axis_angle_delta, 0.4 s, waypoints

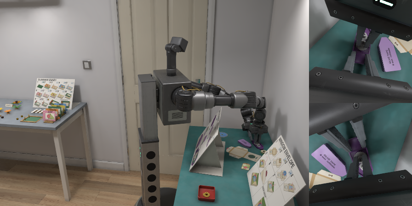R 627 -124 22, 0 0 -100, 99 -13 0, 11. L 628 -80 17, -3 -71 -71, -100 4 0, 27. Base. Camera -317 -1623 942, 14 93 -35, 99 -16 -3

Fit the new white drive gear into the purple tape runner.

right position: 0.0 0.0 0.2; rotation: 0.00 -0.07 1.00 0.3; gripper: 2.6
left rotation: 0.83 -0.12 -0.54 0.1; gripper: 0.0
